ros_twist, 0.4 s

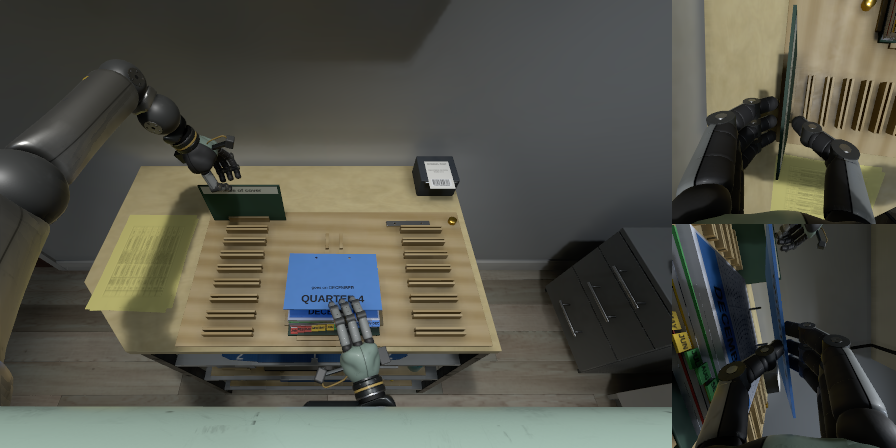R 368 -14 135, 95 30 7, -5 -8 100, 0, tips 0 -7 144, 23 7 146, 0 6 146, -23 6 146. L 690 283 180, 11 -30 -95, -99 -3 -11, 16, tips 0 18 145, 23 -16 146, 0 -16 147, -23 -16 146. Base. Head 0 55. Camera 126 1 793, 57 0 -82, 0 -100 0

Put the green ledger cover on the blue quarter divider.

right_twist: {linear: {x: 0.000, y: -0.005, z: -0.032}, angular: {x: -0.06, y: 0.04, z: 0.00}}
right_gripper: {position: 0.000}
right_thumb: {thumb_x: 0.000, thumb_y: 0.000, thumb_z: 0.000}
right_index: {index_x: 0.000, index_y: 0.000, index_z: 0.000}
right_middle: {middle_x: 0.000, middle_y: 0.000, middle_z: 0.000}
right_ring: {ring_x: 0.000, ring_y: 0.000, ring_z: 0.000}
left_twist: {linear: {x: 0.000, y: 0.000, z: 0.000}, angular: {x: 0.00, y: 0.00, z: 0.00}}
left_gripper: {position: 0.017}
left_thumb: {thumb_x: 0.000, thumb_y: 0.000, thumb_z: 0.000}
left_index: {index_x: 0.000, index_y: 0.000, index_z: 0.000}
left_middle: {middle_x: 0.000, middle_y: 0.000, middle_z: 0.000}
left_ring: {ring_x: 0.000, ring_y: 0.000, ring_z: 0.000}
cmd_vel: {linear: {x: 0.000, y: 0.000}, angular: {z: 0.000}}
head: {pan: 0.00, tilt: 0.00}
